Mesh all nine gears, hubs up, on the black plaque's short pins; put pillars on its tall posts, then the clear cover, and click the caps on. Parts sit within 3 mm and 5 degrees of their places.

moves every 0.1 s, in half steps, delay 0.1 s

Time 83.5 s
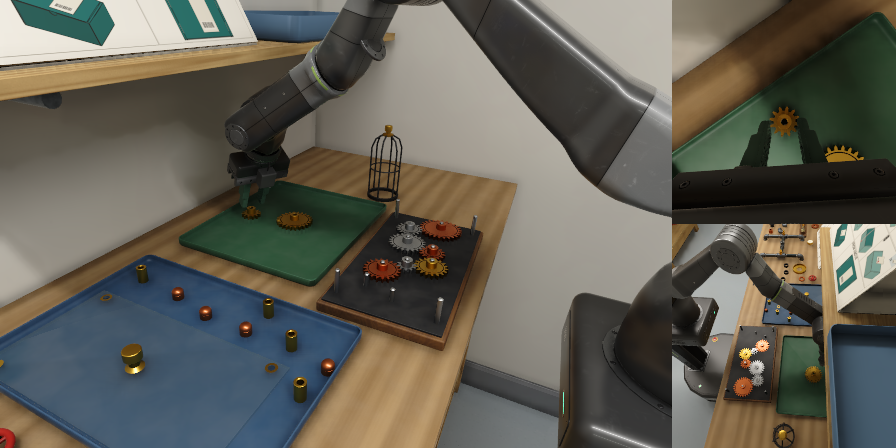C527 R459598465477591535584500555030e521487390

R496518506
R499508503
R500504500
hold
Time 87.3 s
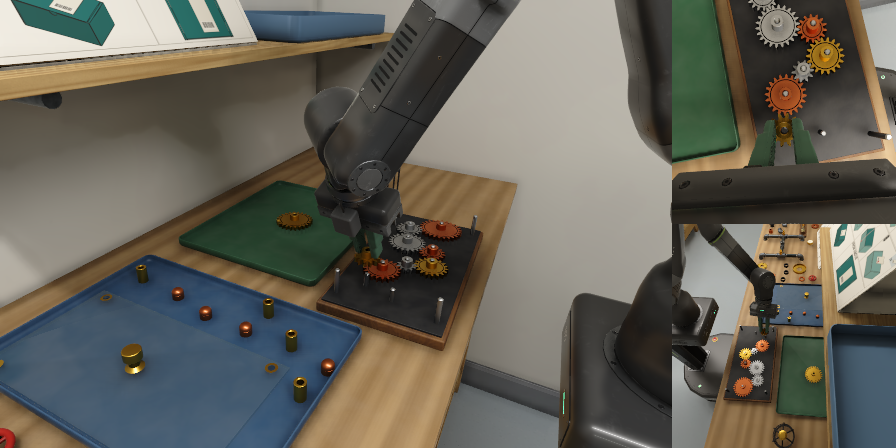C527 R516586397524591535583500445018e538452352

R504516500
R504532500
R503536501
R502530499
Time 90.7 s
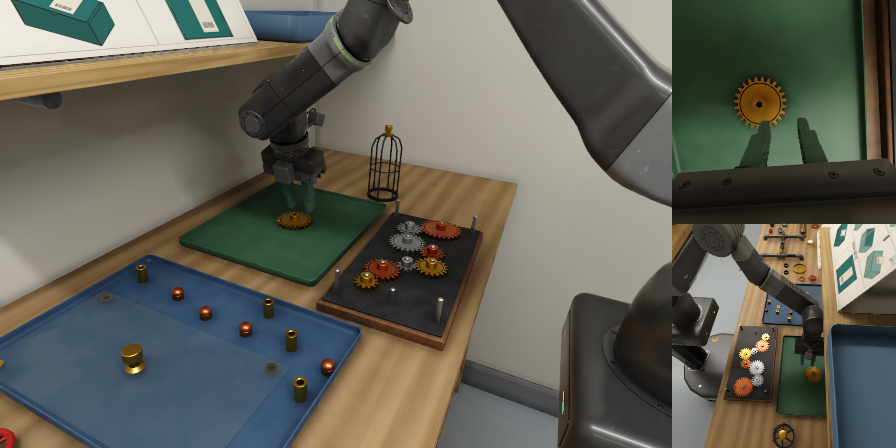C527 R485593451512597522588500453030e526477386

R487502522501498502500
hold
R502498499
hold
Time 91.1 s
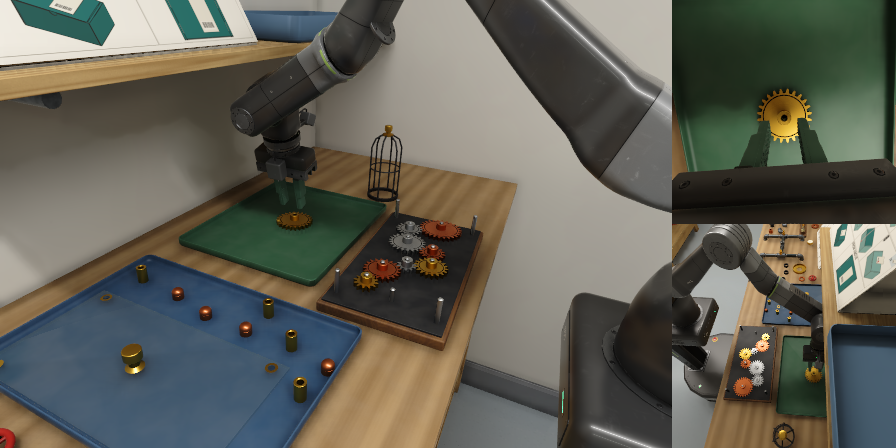C527 R482594458511597522589500455030e524482389

R502502499
R503516501
R507532506
R505534507
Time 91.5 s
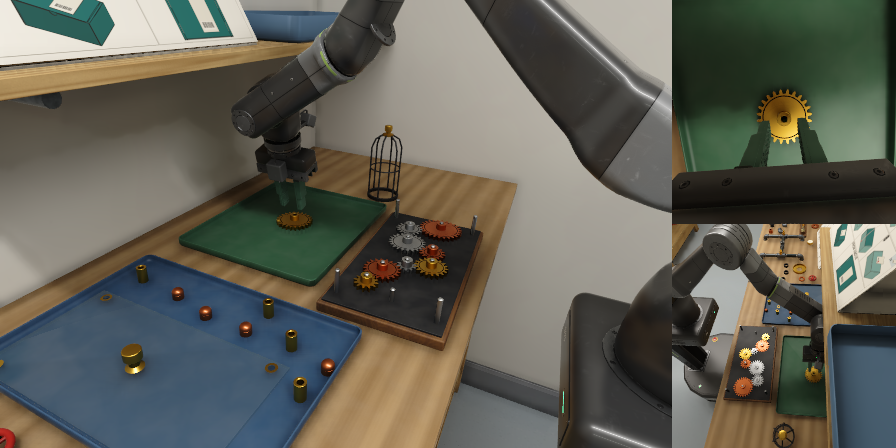C527 R482596458511597522589500455030e524483390

R504526505
R503514503
R503506501
hold
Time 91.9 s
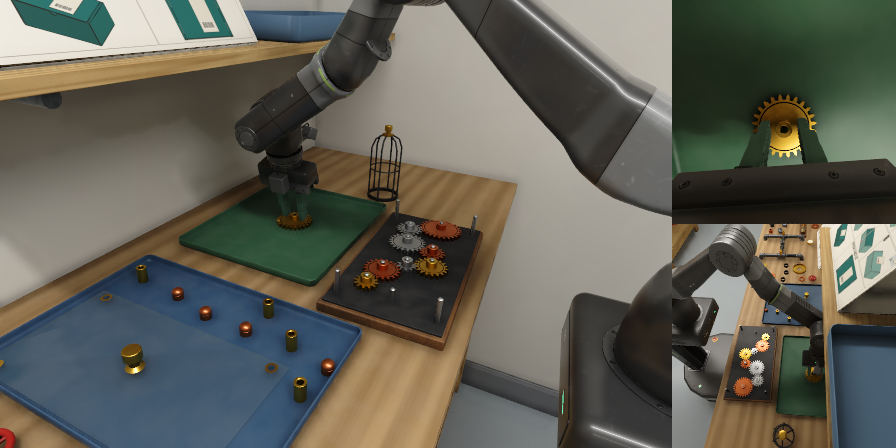C527 R483602460511597522589500455030e523487392

hold
R501498497500500500470
hold
hold
hold
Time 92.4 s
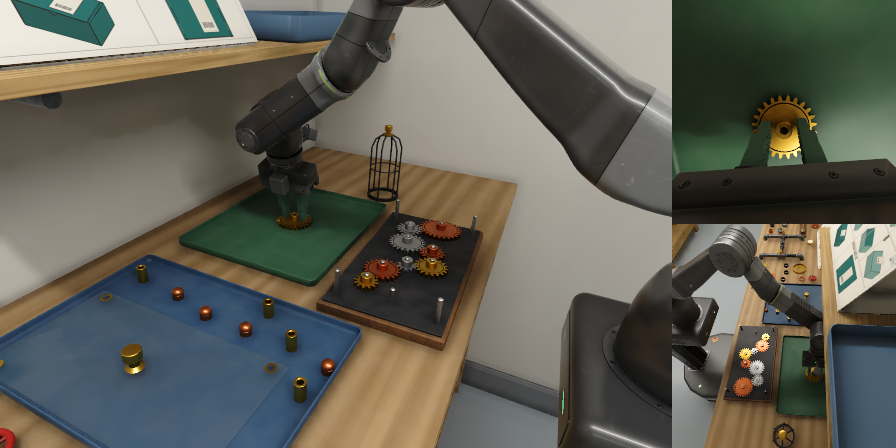C527 R483603460511597522589500455018e522487392

R502494499
R502478499
R504460494
R514458475500502500500
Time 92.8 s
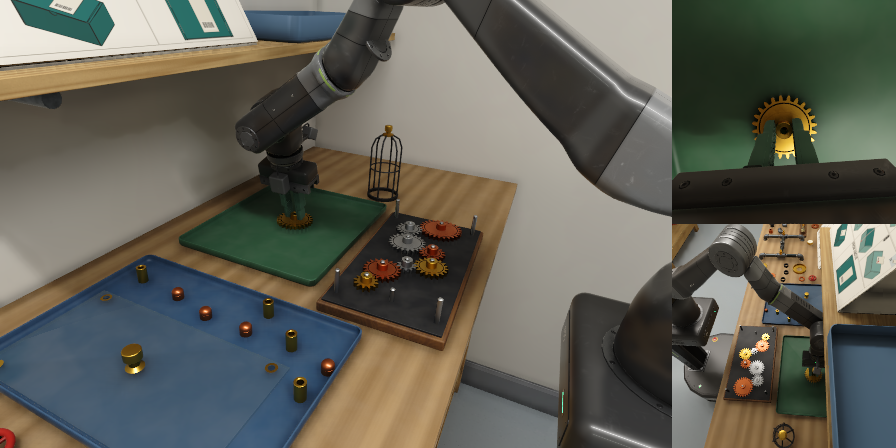C527 R483601460511597522589500455018e523486392

R524462455500506500500
R534464438500508500500
R544466424500508500500
R547462416500508500500
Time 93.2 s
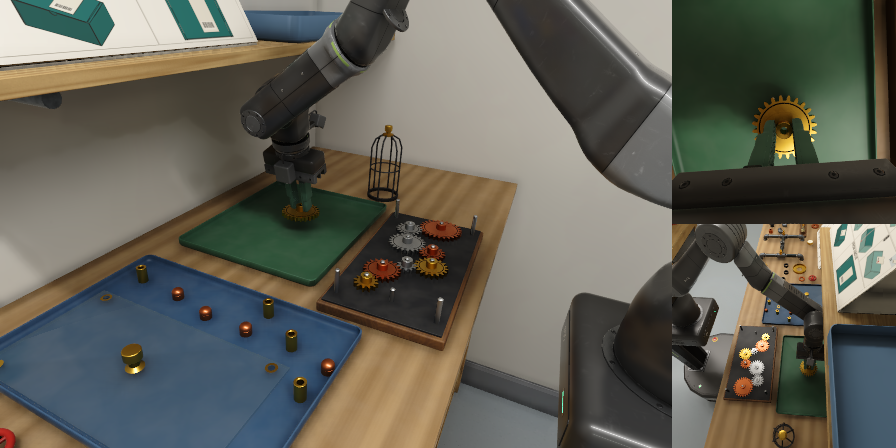C527 R489592449512597521587500451018e529472384

R549458415500510500500
R549460415500510500500
R551466414499510498500
R550476413499510498500
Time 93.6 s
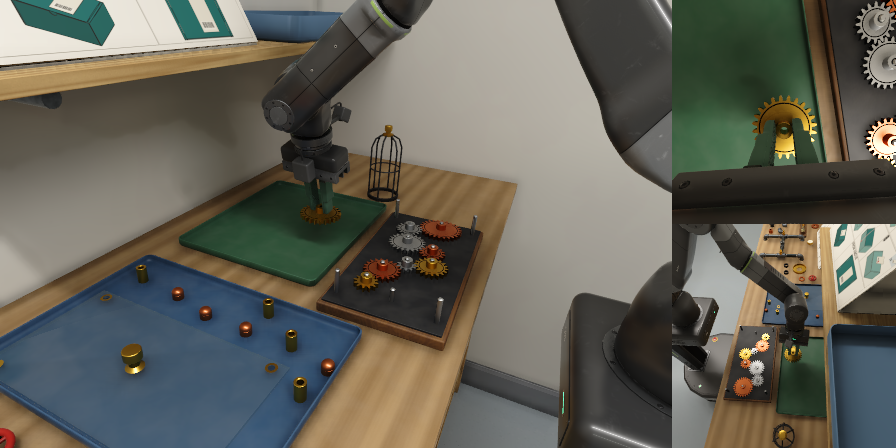C527 R498585433512597521584501446018e535462375

R548488413500510500500
R548496413498508501500
R551500414498508501500
R551504414500510500500
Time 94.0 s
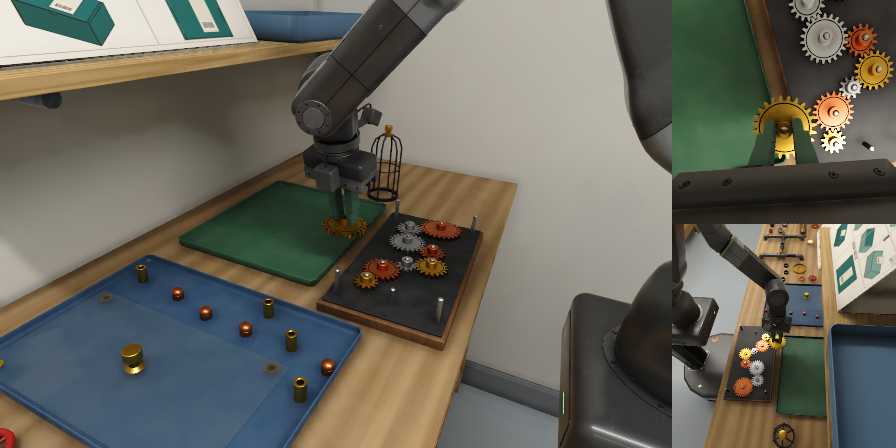C527 R509583414514597520580500440018e541453364

R549508415500510500500
R546508418499510498500
R544508424499508498500
R537506439498506501500
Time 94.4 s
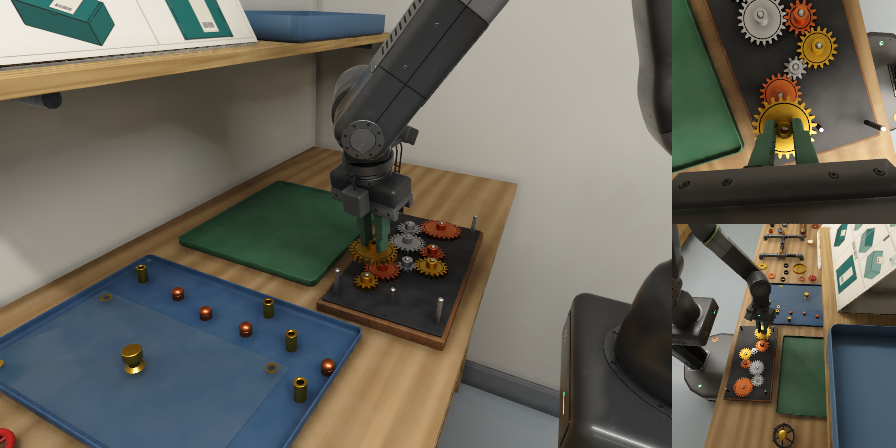C527 R519584396516597519575500434018e545448355

R526504456498506501500
R515502477
hold
hold
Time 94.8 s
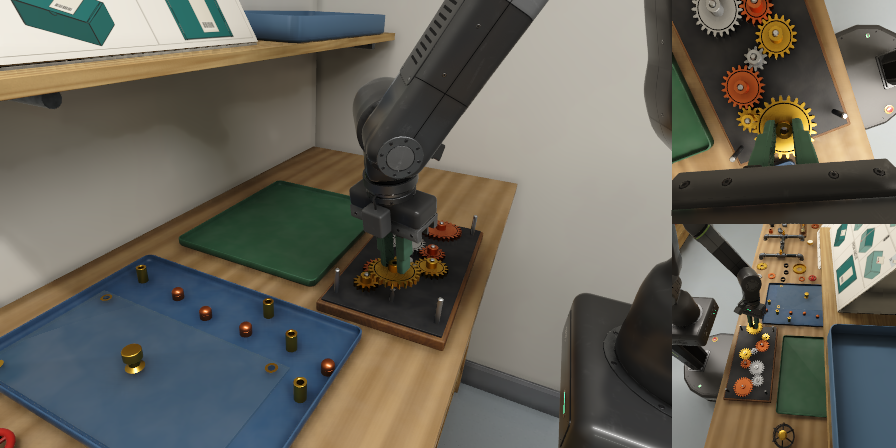C527 R525586386517597517573500431018e546446351

hold
R502516499500498500500
R503534501501496502500
R503538501
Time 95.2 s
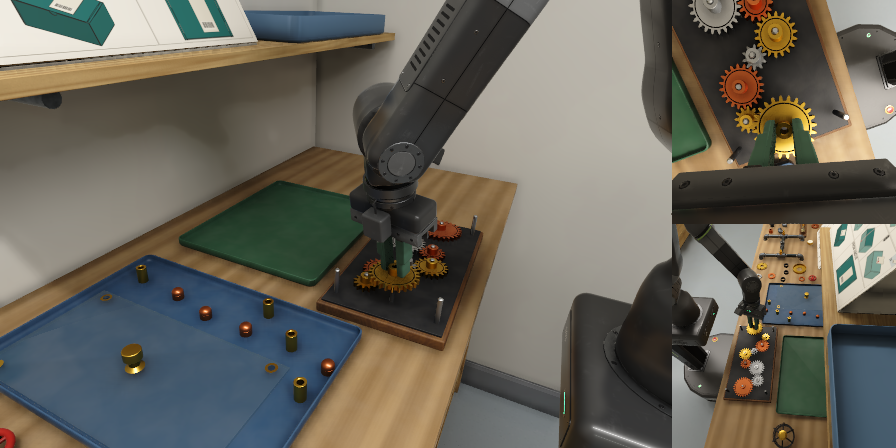C527 R525589386516597517573500432018e545447351

R502530499500498500500
R502524499
R502520499
R502516499
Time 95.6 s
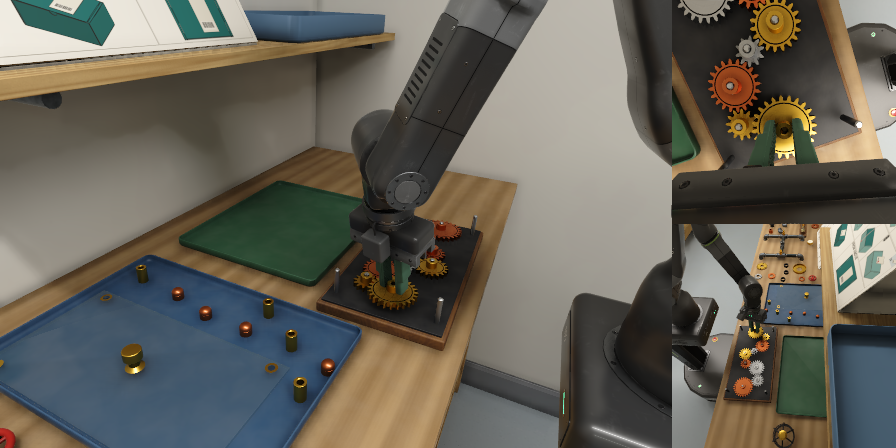C527 R525596386516597518574500433018e538452354

R502512499
R502506499
hold
hold
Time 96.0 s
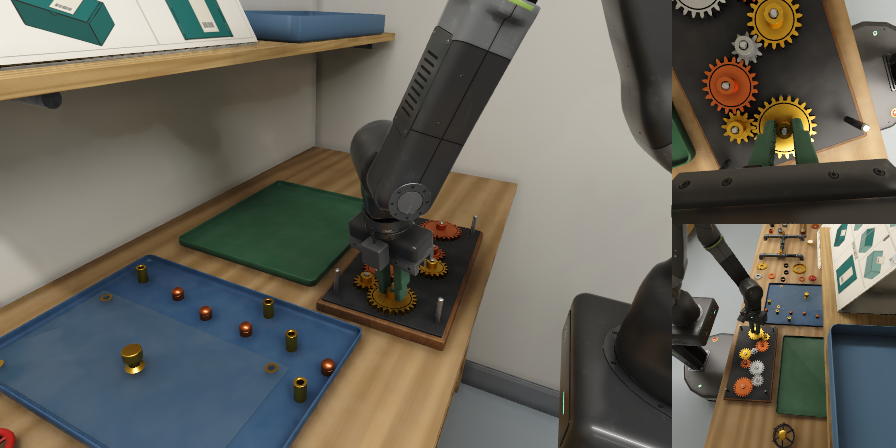C527 R525598386516597518574500433018e535454355

R502500499500500500512
hold
hold
hold
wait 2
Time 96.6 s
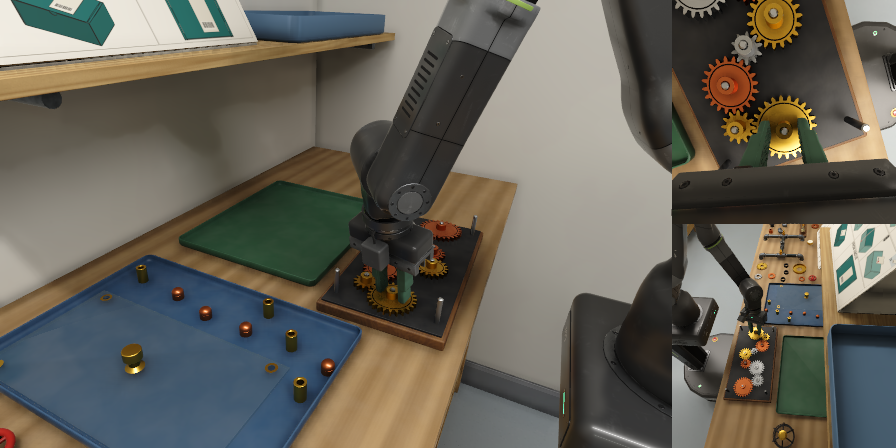C527 R525598386516597518574500433030e535454355

R502488499
R502466499
R490454491
R468458478499500503500
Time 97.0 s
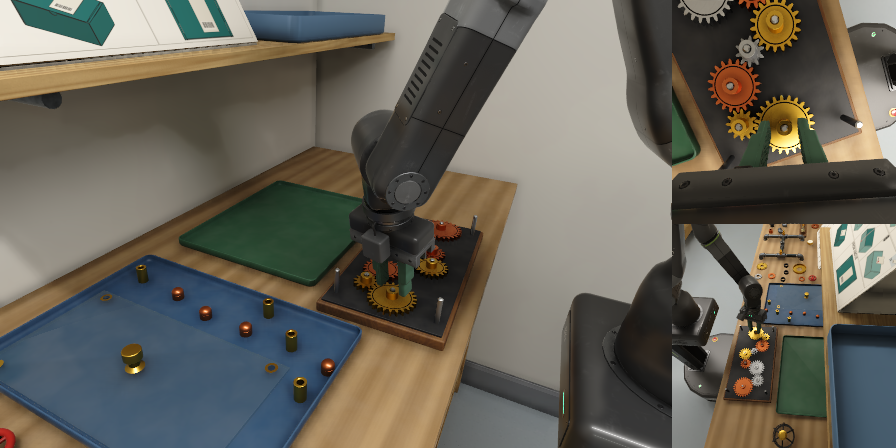C527 R524592386516597518574500433030e540450352

R444466466497500503497
R428474457495500504500
R419486449495500504500
R416496446495500504500
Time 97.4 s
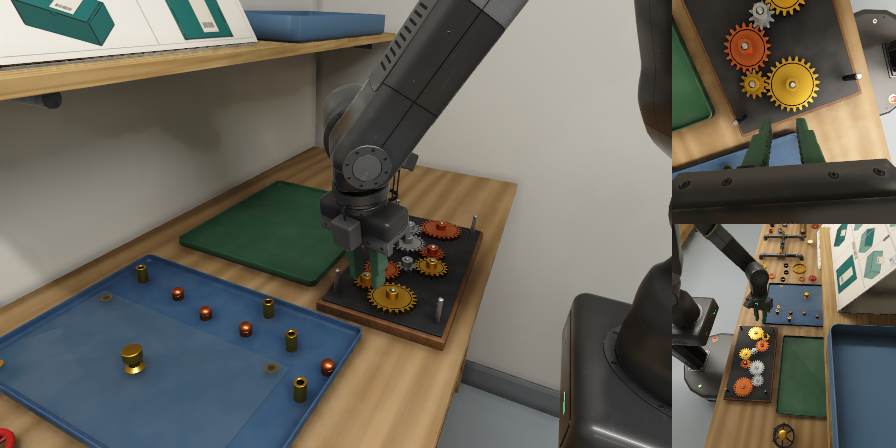C527 R512587378514598516574500433027e541448347

R416508446493500505500
R419520449493502505500
R428528457495502504500
R447530467497500503500
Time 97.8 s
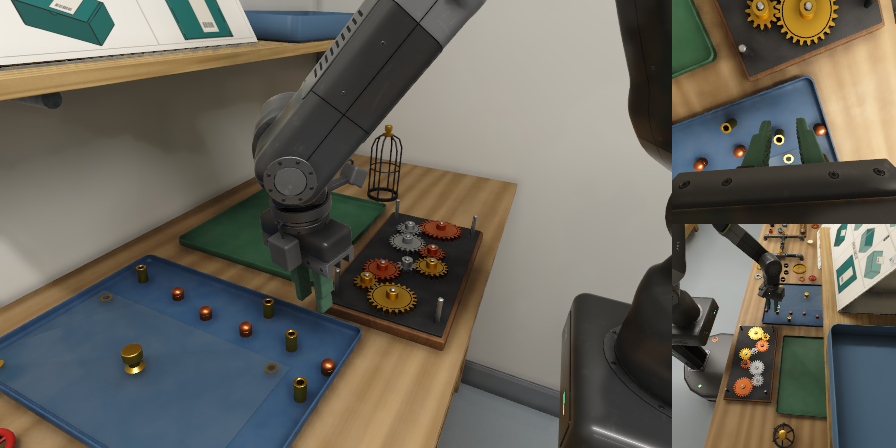C527 R493590367511599512574500433027e534453341

R469522480497500503500
R488508492
hold
hold
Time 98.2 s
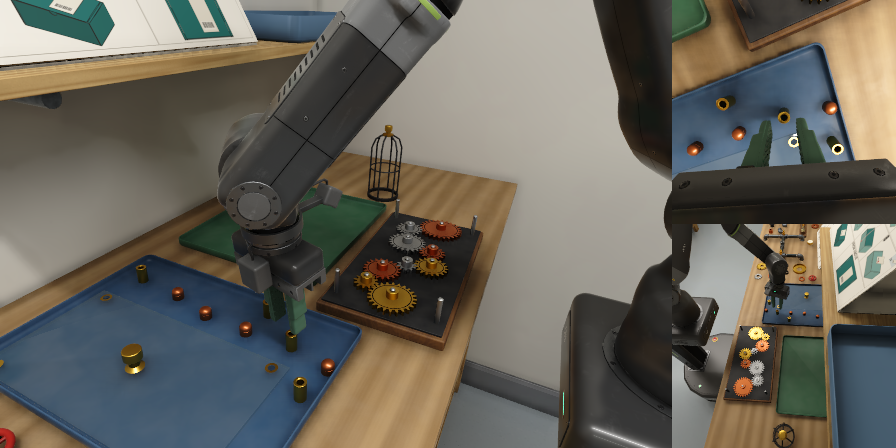C527 R487594363510599510574500433027e528458339

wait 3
R503498501
hold
hold
R506518504
R509534507
R507536506
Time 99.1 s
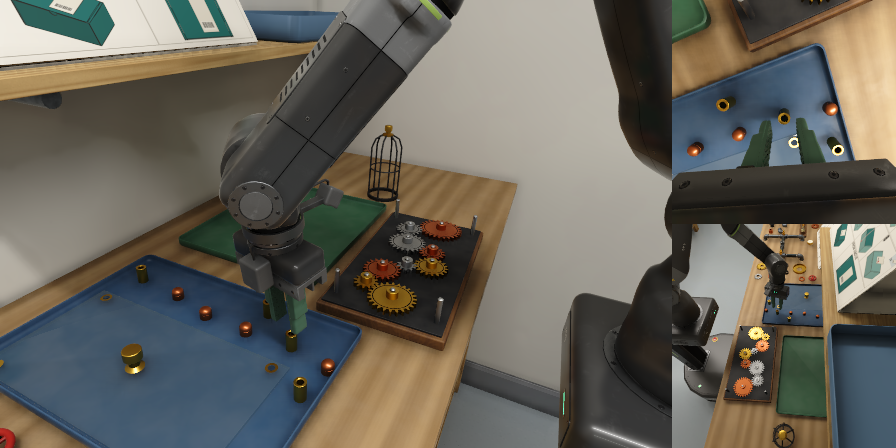C527 R488595364510599510574500432027e527458339

R505526502
R504516500
R503506501
hold
